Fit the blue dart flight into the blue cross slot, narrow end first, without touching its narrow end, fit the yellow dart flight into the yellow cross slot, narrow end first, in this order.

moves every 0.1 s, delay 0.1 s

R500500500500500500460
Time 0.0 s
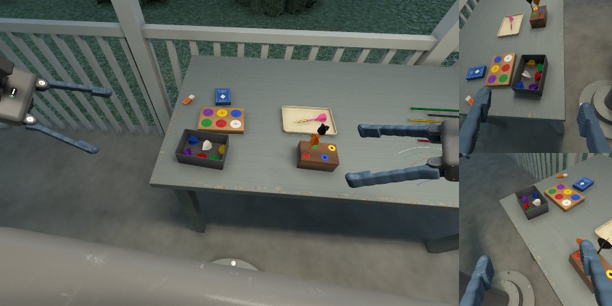C556 R563589309433563538550501587124e634602226 L427590335573566518490536407124e356588255

R497501501
R493503504501500499460
R483506508502499497500
R472510514504498495460
R460514520505497493460e495501539
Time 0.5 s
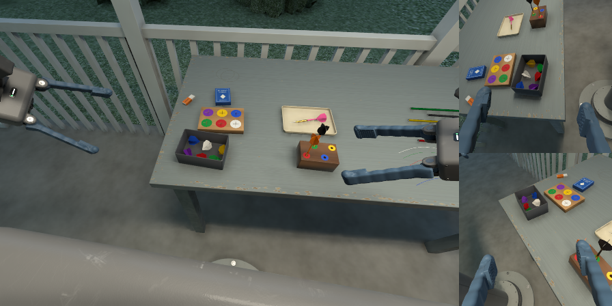C556 R560590310433564539550499587090e634602230 L427590335573566518490536407124e356588255

R450517524506496492460e489504551
R444519527507496491460e483507560
R440520529507496490465e476508564
R439521529508496490500e470508565
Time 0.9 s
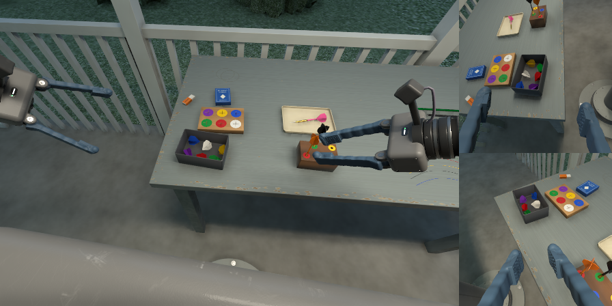C556 R545596319438568540545490588020e630604248 L427590335573566518489536407124e355587255

R438521530508496490500e465507564
R438521530508496490500e460506561
R439521530508496490500e457504559
R438521529508496490500e459496557
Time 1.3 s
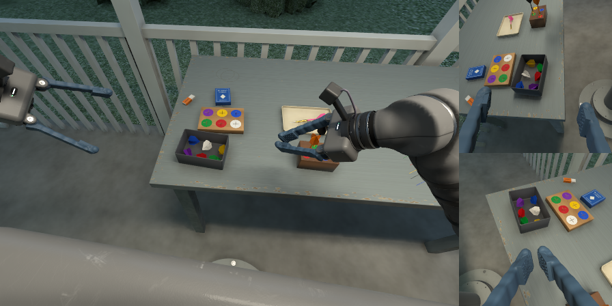C556 R526603329444571542539478589008e618606268 L427590335573567518489536407124e355587255

R438520529508496490500e464484557
R438521529508495490500e467472557
R439521530507495490500e467464557
R440521530507495490500e463460556
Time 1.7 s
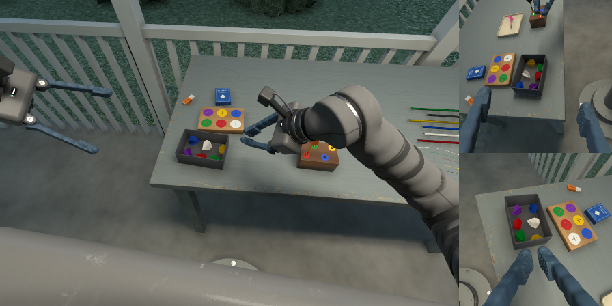C556 R506609338450574546532466589008e607599287 L427590335573567518489536407124e355587255

R440521530507496490500e458457553
R441522529508496491500e454456549
R443524529507496491500e452456544
R451528526506497493500e456462534
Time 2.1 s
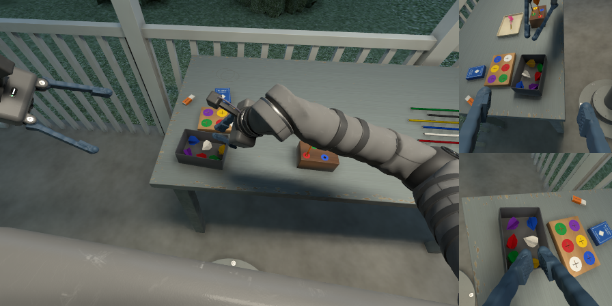C556 R487616348457576549523457587008e594585304 L427590335573566518489536407124e355587255

R463534522504497495500e464475523
R476533516
R487528510501499499500
R493518506
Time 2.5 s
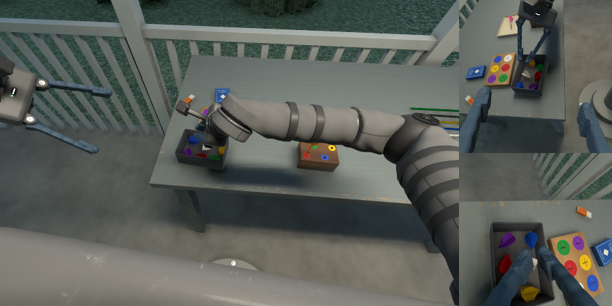C556 R476626356460576551518452586008e584579310 L427590335573566518489536407124e356587255

R497510503
R499504501
hold
hold
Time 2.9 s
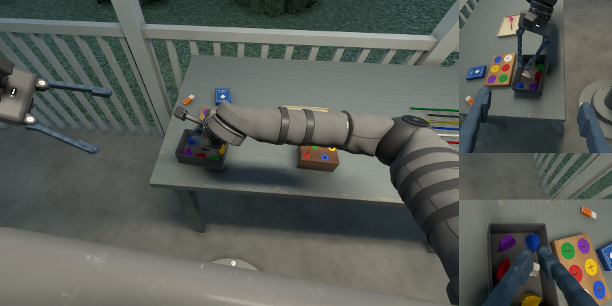C556 R475630357460576551518452586008e583581309 L427590335573566518490536407124e356588255

R500501500
R498504501
R495508503
R490517505e490505501
R486525507e485504502
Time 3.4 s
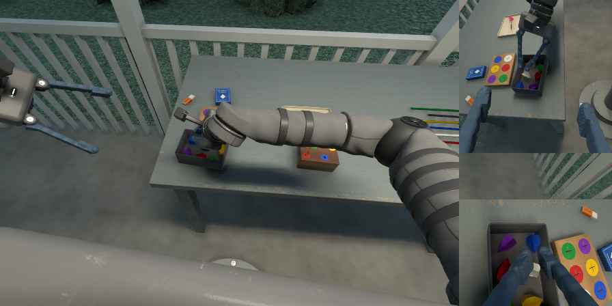C556 R474631357460576551518452586008e582582309 L427590335573566518490536407124e356588255

R483531509e481505503
R482533512e479508502
R484530512e480510500
R487525513
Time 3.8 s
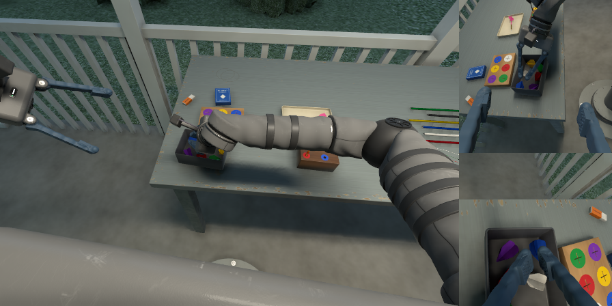C556 R469641360460576551518452586008e575584310 L427590335573566518490536407124e356588255

R490518511
R493514509
R495510506
R496508505
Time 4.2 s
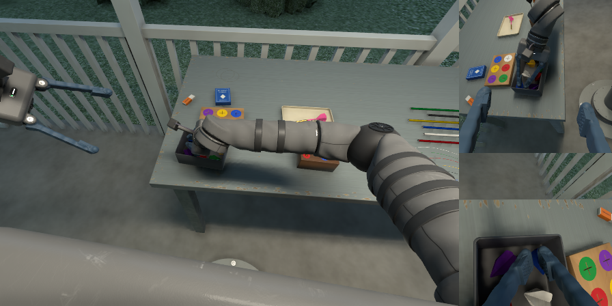C556 R465647364460576551518452586008e572587310 L427590335573566518490536407124e356588255

hold
hold
hold
R500501500500501500492
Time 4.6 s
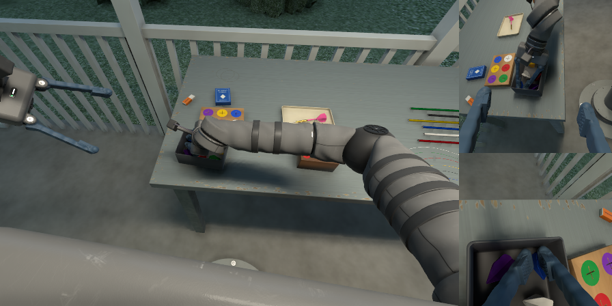C556 R465648365460576551518452586008e571587310 L427590335573566518490536407124e356588255

hold
hold
R500500500500500500500
hold
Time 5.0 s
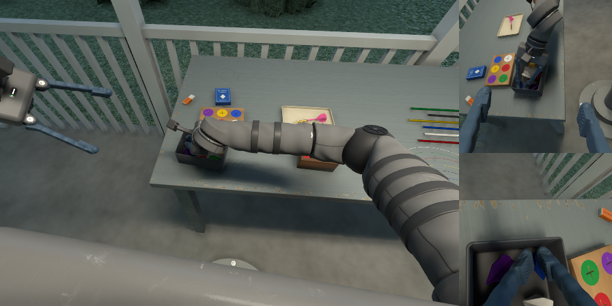C556 R464648365460576552519451585000e570587310 L427590335573566518490536407124e356588255

hold
hold
hold
R501497499 L501500502500500499460
R502491498 L503501504499501498460
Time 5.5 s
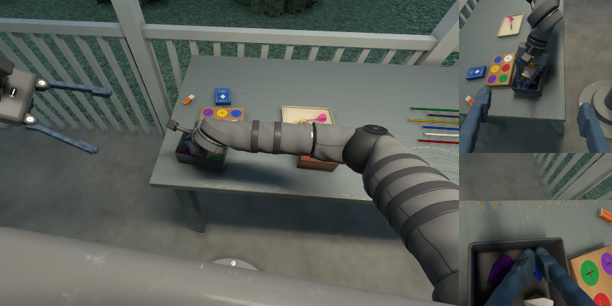C556 R464648365460576552518451585000e571587310 L427590335573566518490536407124e356588255

R504478495 L507502509499501497460
R506467493 L511502513498502495500
R508457493500499502500 L516503519498502493460
R509453495499498504500 L520504524498503490460
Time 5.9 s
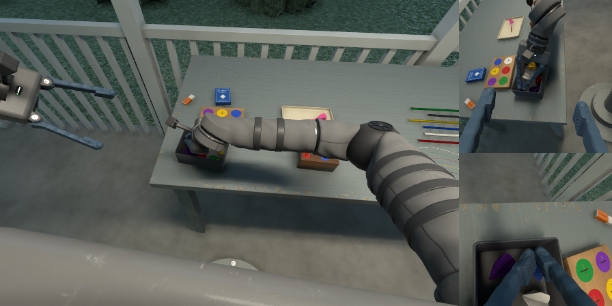C556 R466641363460576552519451585000e574582311 L430591338575564515489535407087e356587258

R509454500498495510500 L524505528497504488460
R508459505498492515500 L527506532497504487460
R508464509498491520500 L529506534496504486460e511507537
R507468511498490522500 L530506535496504486460e517515540
